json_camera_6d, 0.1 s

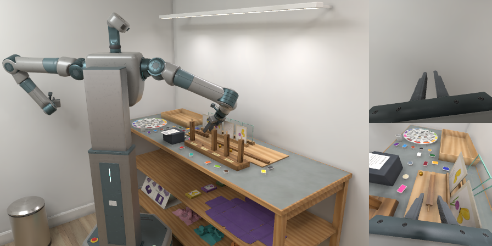R 166 52 2226, -39 56 73, 80 -19 57, 44. L -977 -175 2257, -35 -31 89, 94 -11 33, 22. Base. Camera 774, -2 -96 -30
{"right": {"position": [0.166, 0.052, 2.226], "rotation": [-0.461, -0.806, 0.371, 0.797, -0.192, 0.572], "gripper": 0.044}, "left": {"position": [-0.977, -0.175, 2.257], "rotation": [-0.001, -0.945, -0.327, 0.938, -0.114, 0.326], "gripper": 0.022}, "base": [0.000, 0.000, 0.000]}

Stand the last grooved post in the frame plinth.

{"right": {"position": [0.160, 0.070, 2.239], "rotation": [-0.461, -0.803, 0.377, 0.803, -0.197, 0.563], "gripper": 0.044}, "left": {"position": [-0.977, -0.175, 2.257], "rotation": [-0.002, -0.945, -0.326, 0.938, -0.114, 0.326], "gripper": 0.022}, "base": [0.000, 0.000, 0.000]}
